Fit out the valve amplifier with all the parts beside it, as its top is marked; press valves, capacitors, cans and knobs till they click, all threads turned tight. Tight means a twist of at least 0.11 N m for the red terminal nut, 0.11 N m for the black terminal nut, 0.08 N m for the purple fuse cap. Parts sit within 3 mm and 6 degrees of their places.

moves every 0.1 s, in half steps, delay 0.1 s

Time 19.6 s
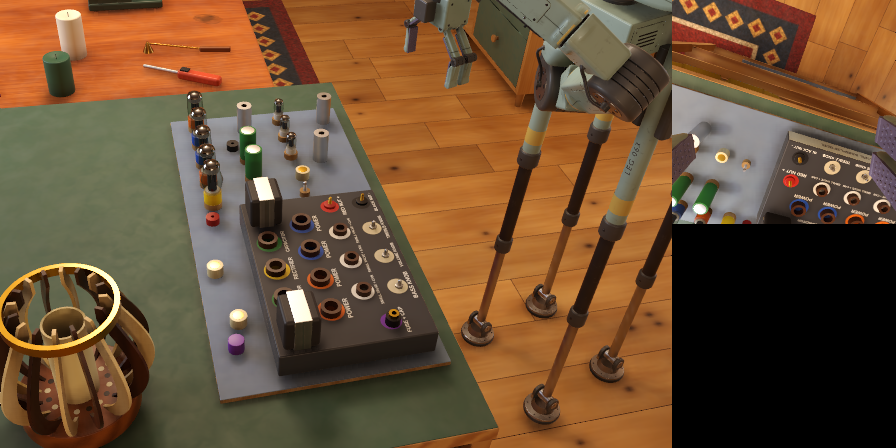C541 R551668552500600500555500416120e622651517

hold
B503502497
B511508489
B523515479
B535522468
B544528460
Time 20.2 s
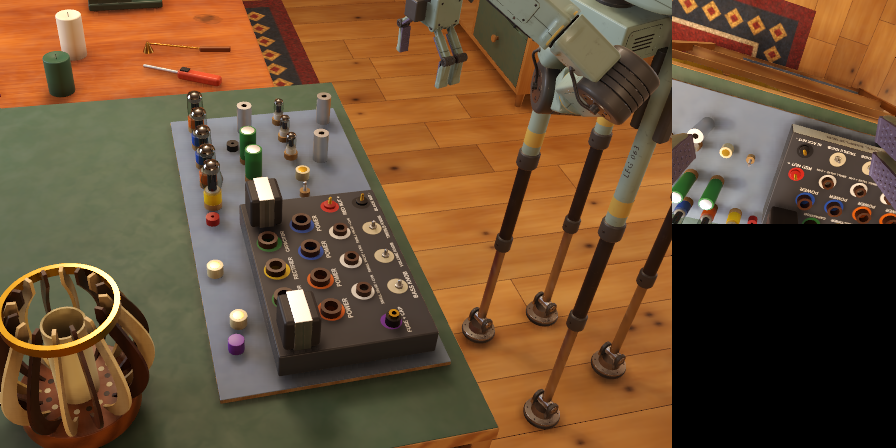C541 R543668550500600500550500413120e612650511

B550532454
B554534451
B556534449
B555534449
B550531454
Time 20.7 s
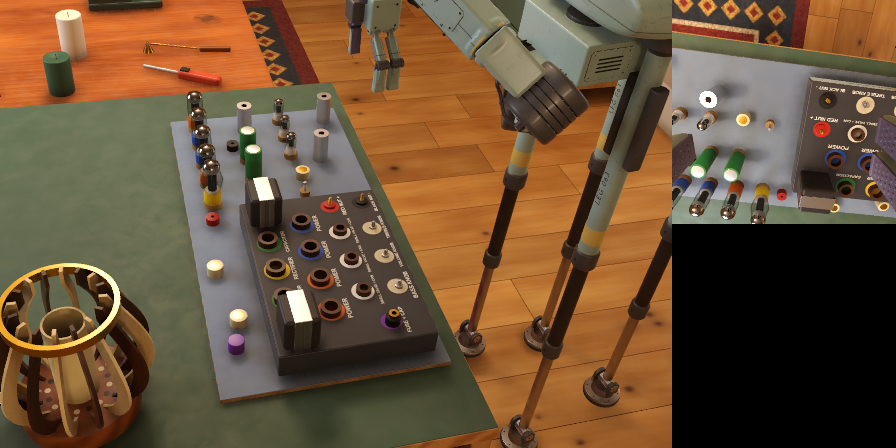C541 R517669545500600500534500406120e579650495

B542527460
B532520469
B521513479
B510506491
hold
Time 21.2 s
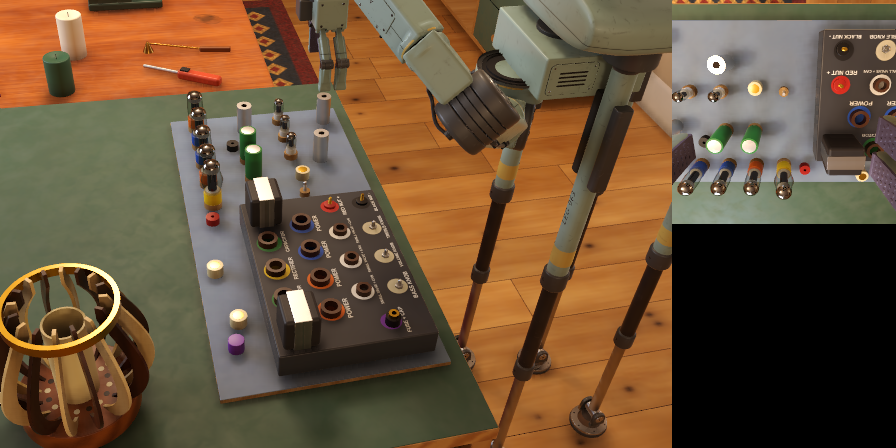C541 R502669545500600500525500403120e558650489

hold
hold
hold
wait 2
R490498500500498500460
R478496502500496500460
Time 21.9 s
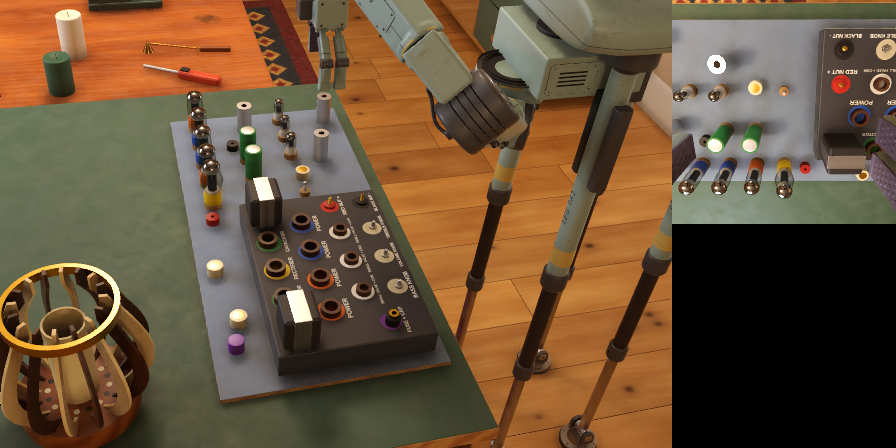C541 R503668545500600500525500403120e559651489

R456506503500490500460
R436522503500482500460
R416538504500464500460
R403546504500446500460
R399550505498428502460
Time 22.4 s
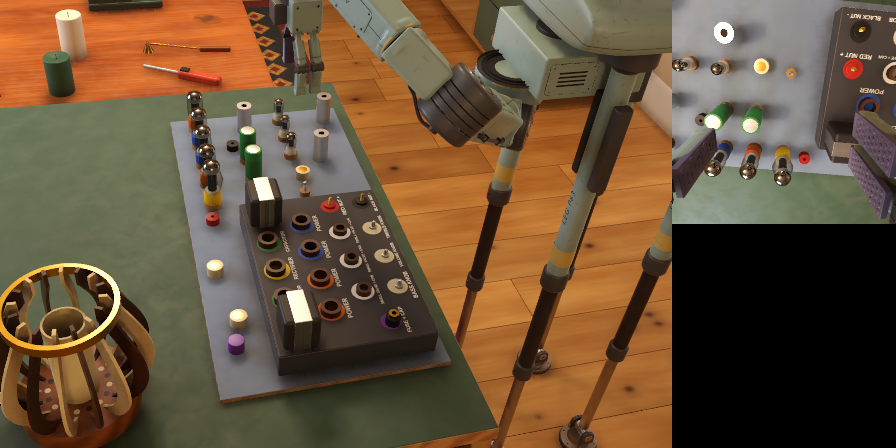C541 R490672546501600500538500408092e552650493

R403550504498418502466e448506529
R403552504500412502500e442516530
R405558504500416502500
R412562505498430502500
R422564505498446502500
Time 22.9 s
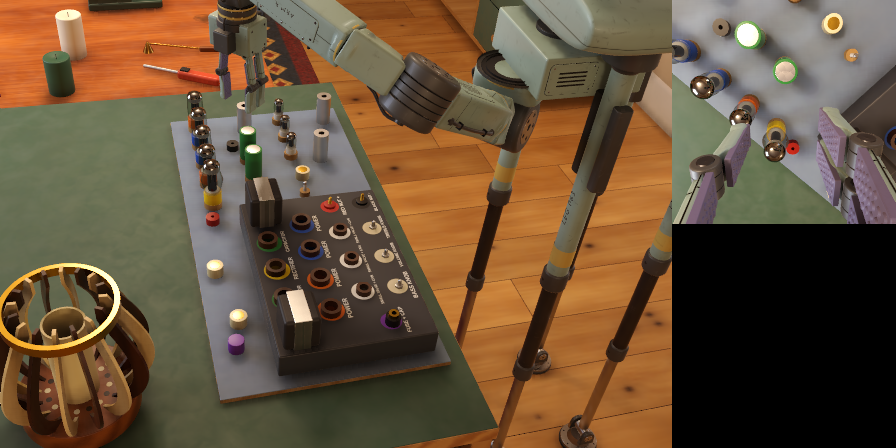C541 R465685547501600500589499454048e538651501

R438564502501464504500
R458560501501478504500
R480546501500488502500
R494532501
R498516500
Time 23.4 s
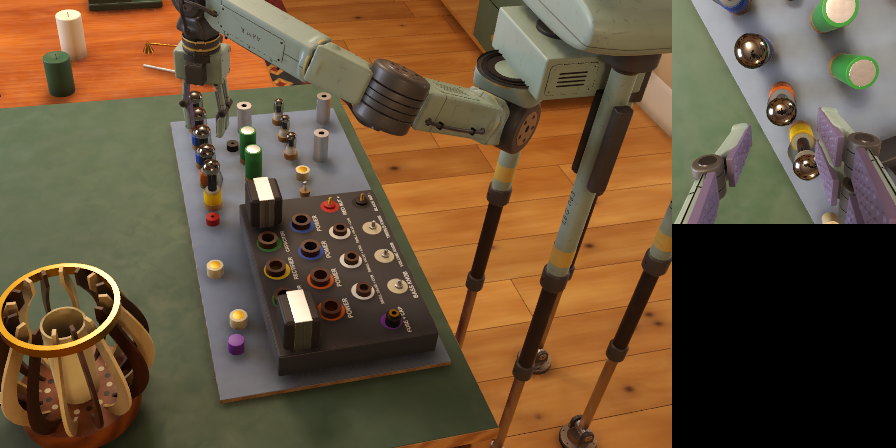C541 R452700547501600500598499483049e529657505

hold
R500500500
hold
R500502500
R500512502
R501526504
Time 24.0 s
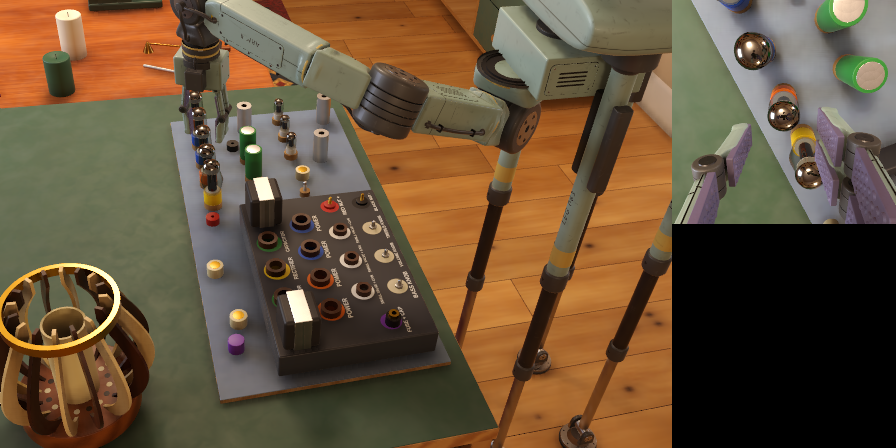C541 R451703548500600500599500483049e529658505

R501542504
R500550502
R500552500
R500548500
R500540498
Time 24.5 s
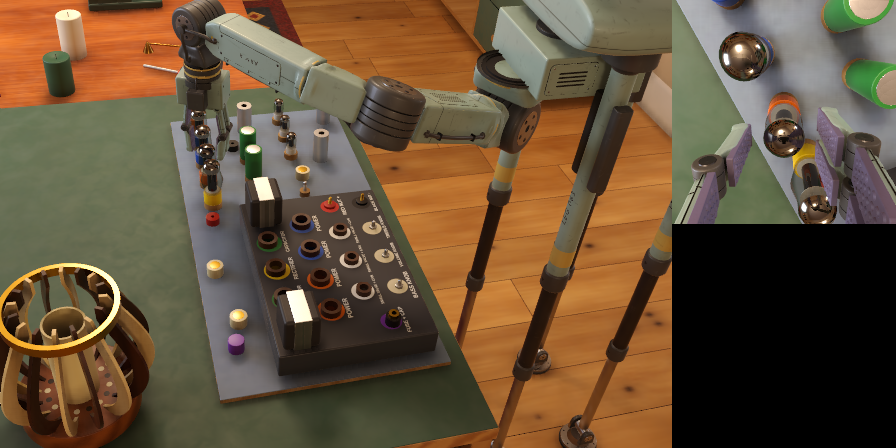C541 R451714548500600500599500483049e529662503

R500532500
R500522500
R500518500500500500460
R500510500500500500460
R500506500500500500460
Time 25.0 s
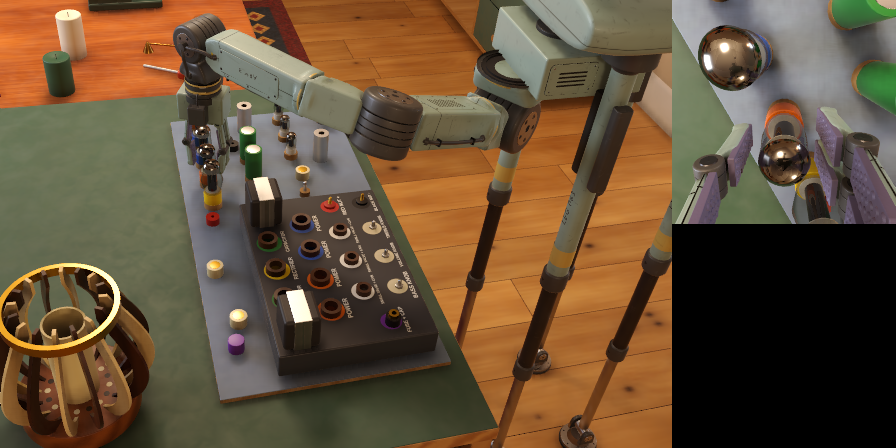C541 R451721548500600500599500483041e528666501

R500502500500500500460
R500500500500500500466
hold
hold
R500486500
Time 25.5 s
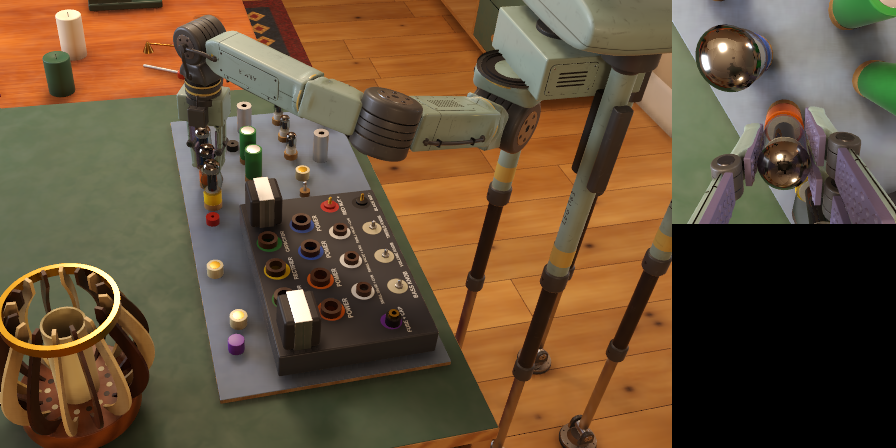C541 R451721548500600500599500483031e528666501

R500470500
R500448500
R500430500
R502408498
R505398493
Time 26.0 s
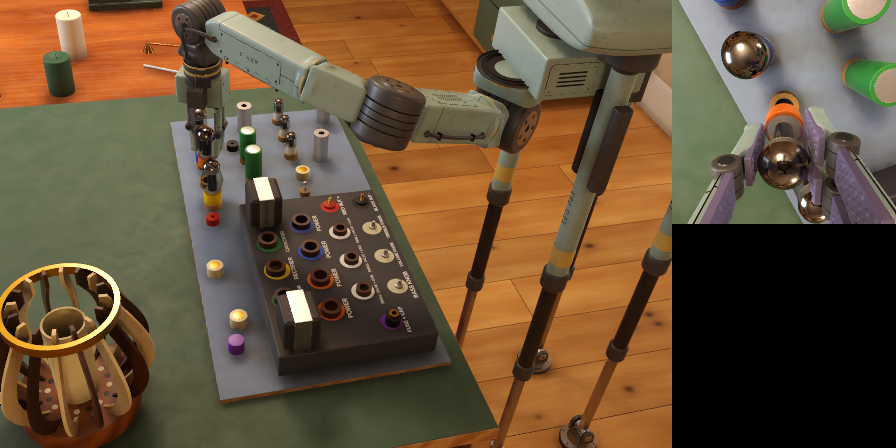C541 R451709548500600500599500483030e529662503

R516402477500502500500
R529414457500506500500
R545444430500508500500
R556470413500510500500e567486452
R561490405500512498500e576496445
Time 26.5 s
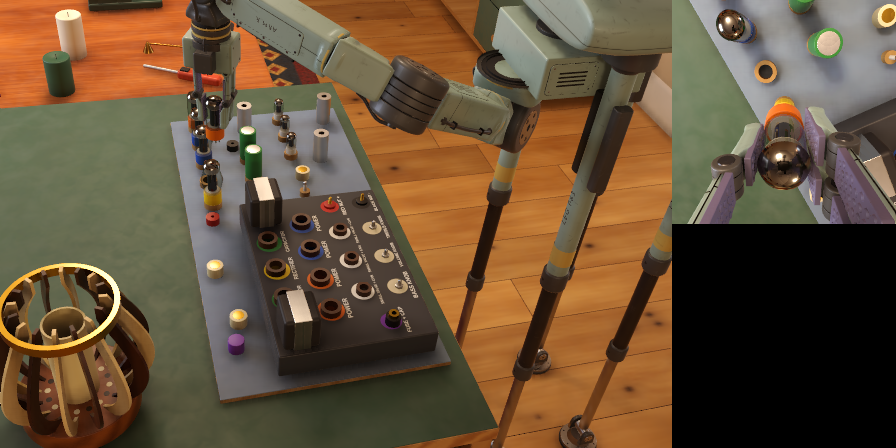C541 R459689537499600500598501479030e536653502

R561498405500514498500
R561502405500516498500
R563502404500520498500
R563500406500522498500
R563500404500524500500
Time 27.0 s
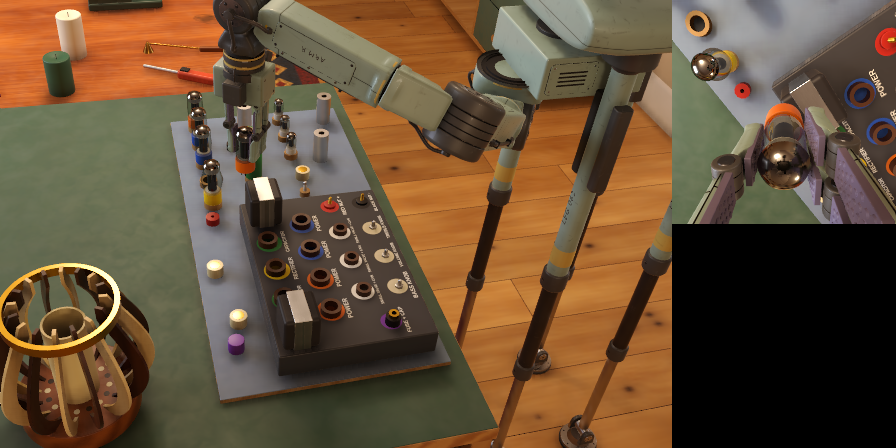C541 R474688513500600500594500465030e555654488

R563500402500524500500
R561502405500522498500
R561500407498522498500
R561500405498522500500
R563500404500518500500
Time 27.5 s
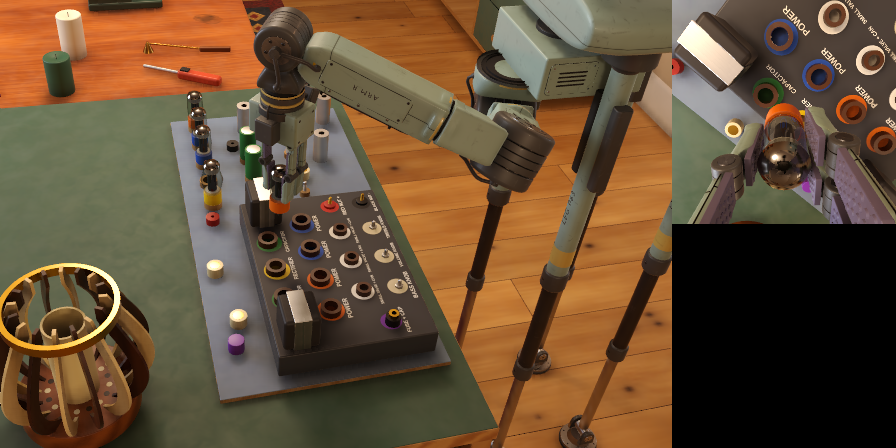C541 R492688485499600500583500444030e576661478

R561502405500516498500e557508490
R563502404500512498500e563486502
R562506409498510498500e557488503
R555520416498508500500e550506498
R543538432500506500500
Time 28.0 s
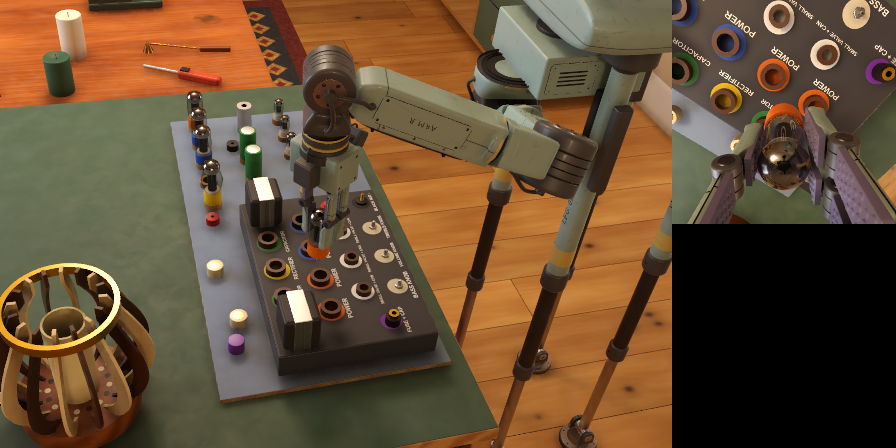C541 R506689464500600500577500436030e588661477

R526554461500504500500
R508556487
R500548498
R500532500
R500516502
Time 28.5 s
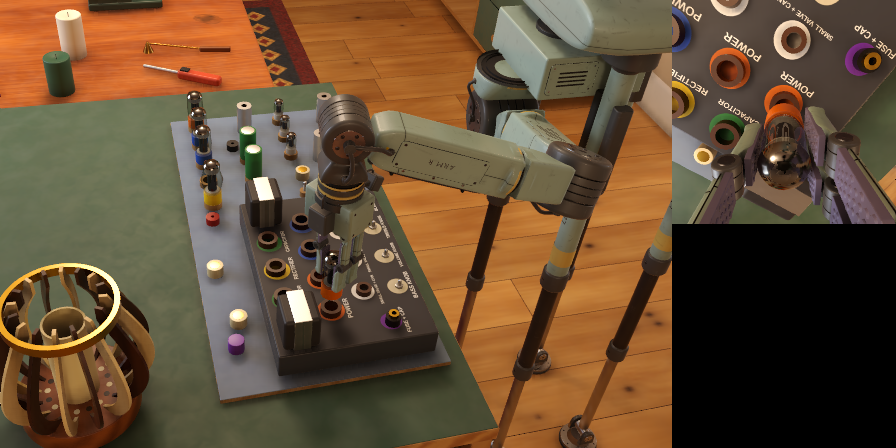C541 R511702457500600500575500434030e595669475

hold
hold
hold
R502506500
R502514500
R502516500e506498501
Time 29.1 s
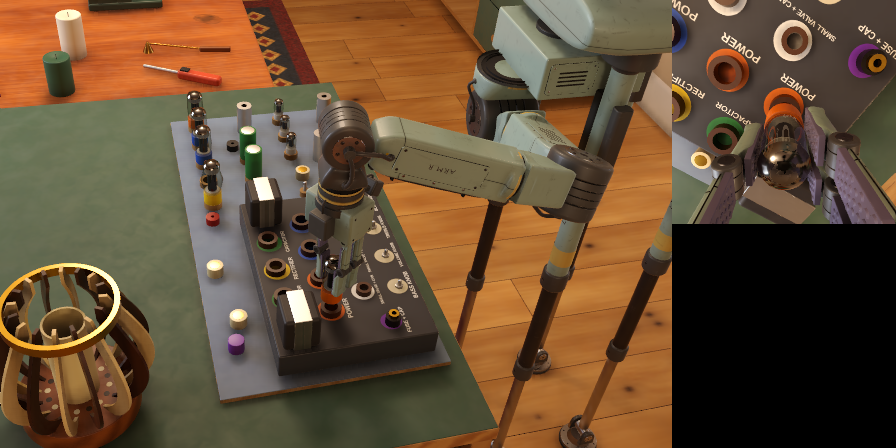C541 R511704457500600500575500434030e595669475

R500510500e507488505
R500506500e505484505
R500506500e505486505
R500508500
R500512500
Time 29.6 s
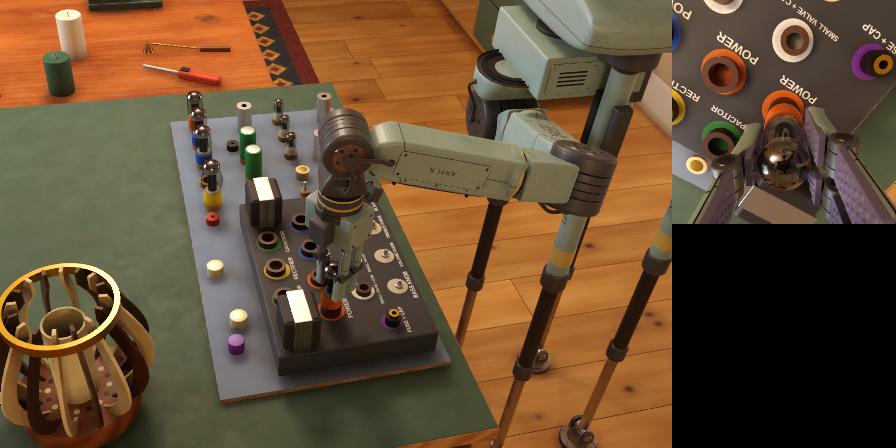C541 R511706457500600500576500434030e597667476

R500514500
R500518500
R500520500
R500522500
R500526498
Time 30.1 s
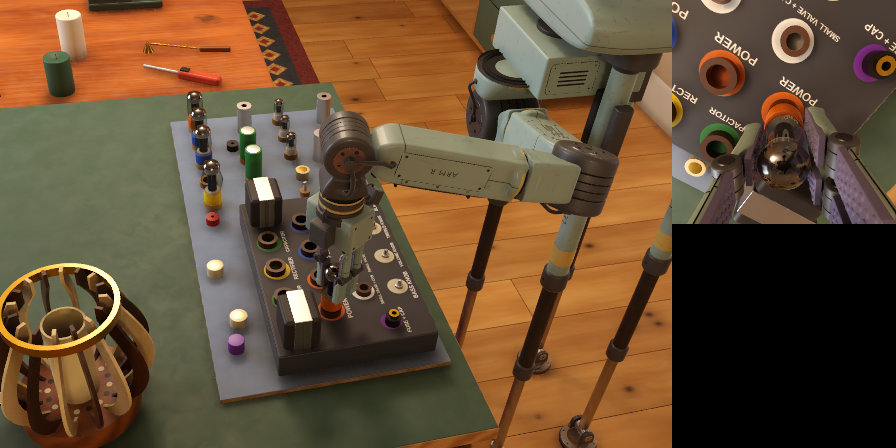C541 R511708457499600499575500434030e597668475

R500530498
hold
hold
R500514500
R500504500
R500500500
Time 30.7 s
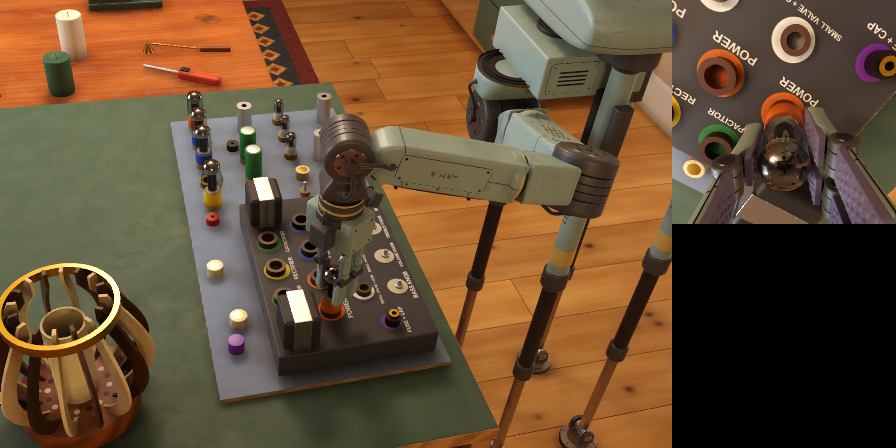C541 R511709457499600499575500434030e598668475

R500496500
hold
hold
R500496500500500500512
hold
hold
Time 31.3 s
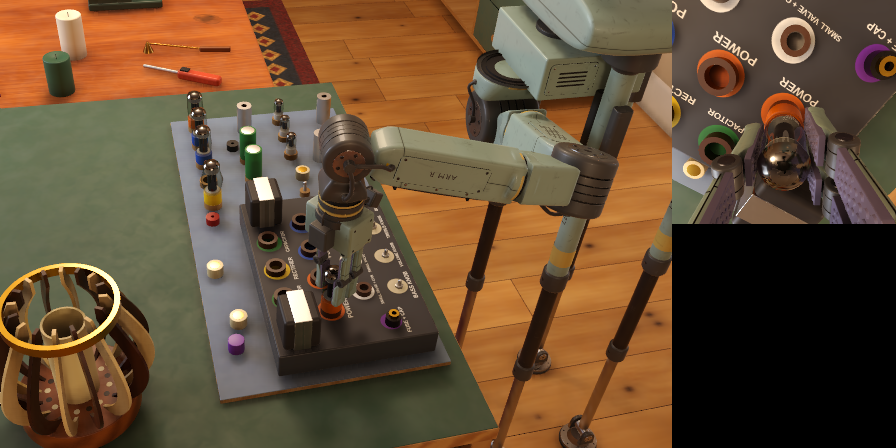C541 R511708457499600500575500434031e597668475

hold
hold
hold
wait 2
R500488500
R500470500
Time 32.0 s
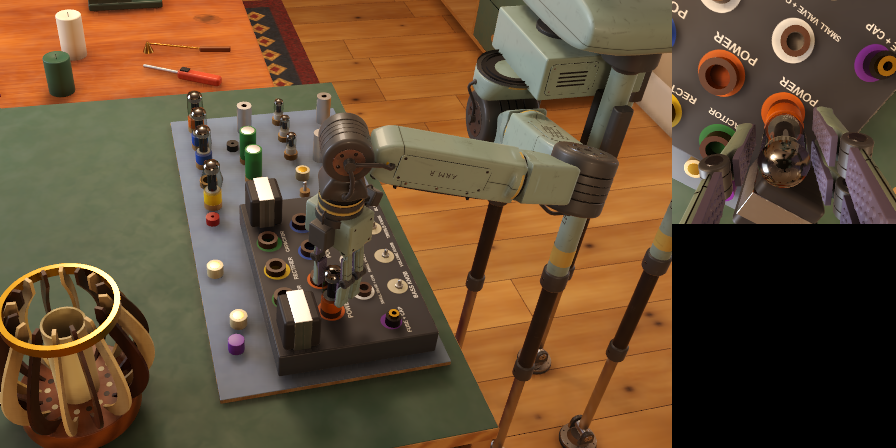C541 R511708457500600500575500434042e597668475

R500448502
R497434509500500498507
R483434531
R466444561500498500500
R453460585500496500500
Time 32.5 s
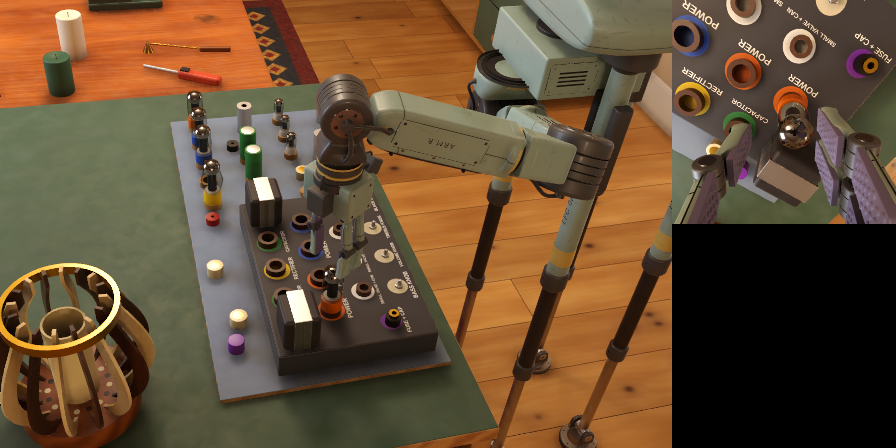C541 R509694461500600500576500435049e594662477

R449474596500496500500
R448486600502496500500
R447492604502494500500e444498503
R446494602500492500500e440502504
R444498603500490500500e439492512
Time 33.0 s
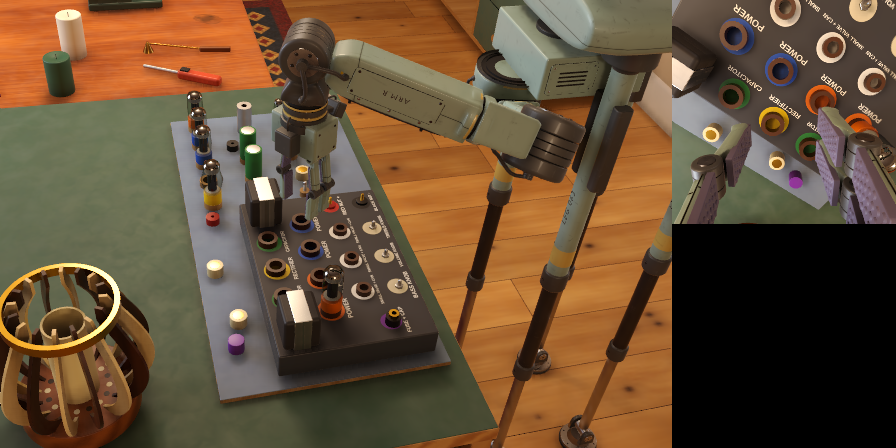C541 R496688486500600500579500438049e583656480

R446500602500488500500
R446502602502488502500
R448502600502488502500
R446504600500486502500e427496524
R446504602500486500500e419506526
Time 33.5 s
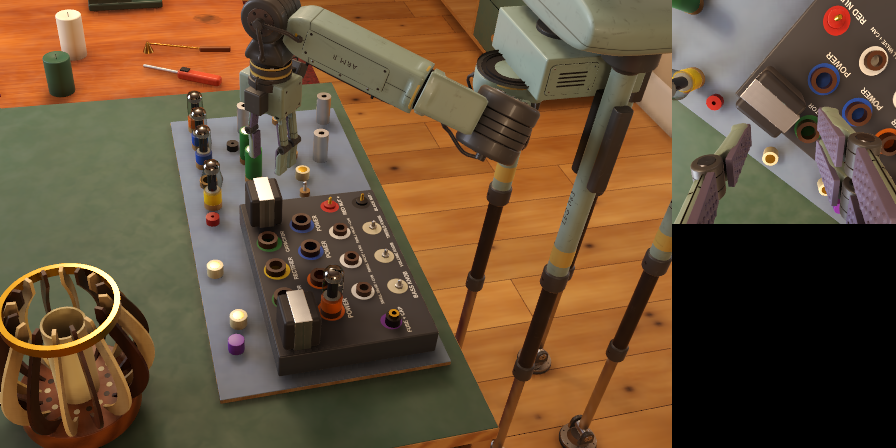C541 R481689515500600499585500448049e563653486

R444506603502486500500
R446508600502484500500
R446508602500484502500e422502543
R447508604500486502500e416516544
R446510602500486502500
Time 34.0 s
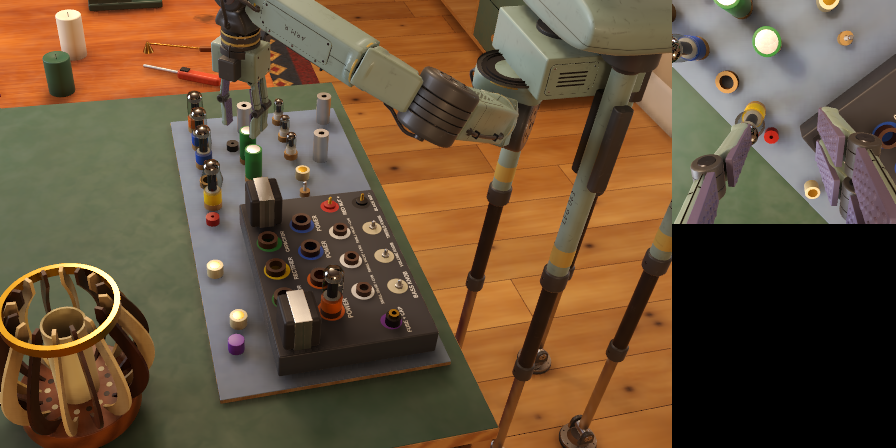C541 R468690539500600500591499459049e546653494

R446510600500488502500
R446510602500488502500
R448512600500490502500
R447514598500492502500
R447514598500494502500
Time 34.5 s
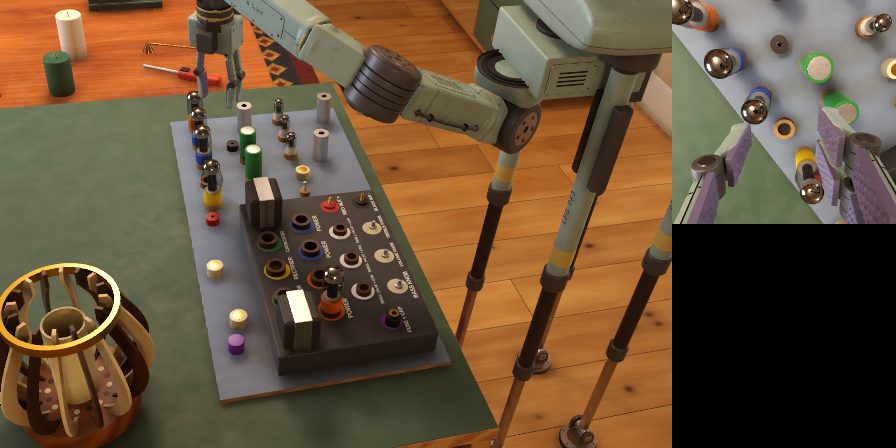C541 R455693565500600500595500469049e526654511

R447518598500494500500
R449522596
R452526589500496502500
R461530571
R472532551
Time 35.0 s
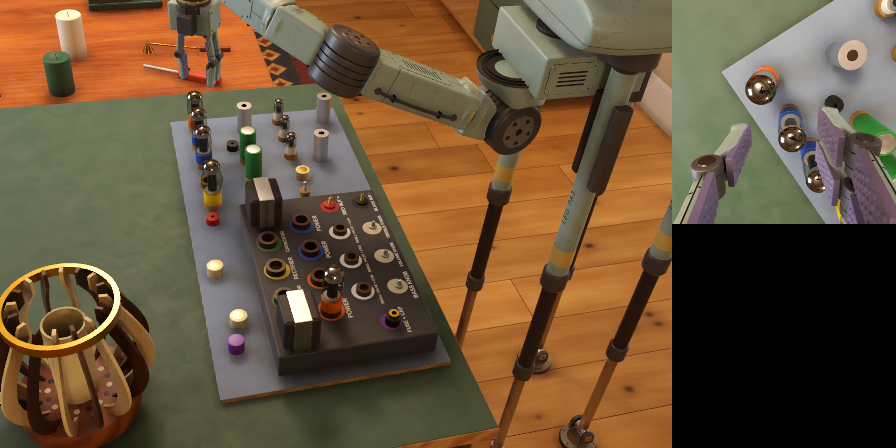C541 R441699591501600499596499473049e510659537

R484532527
R492526512
R498516500
hold
hold
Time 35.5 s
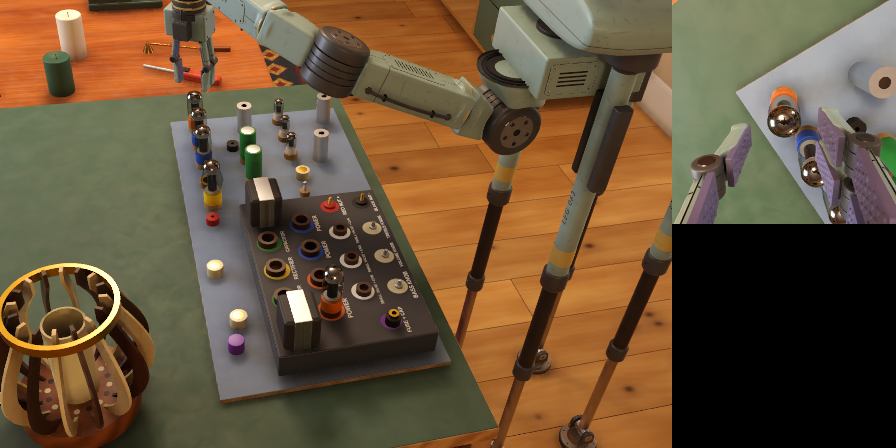C541 R439705594500600500596500473049e508662539

hold
R500516498
R500532498
R500550498
R500554500
R500552500
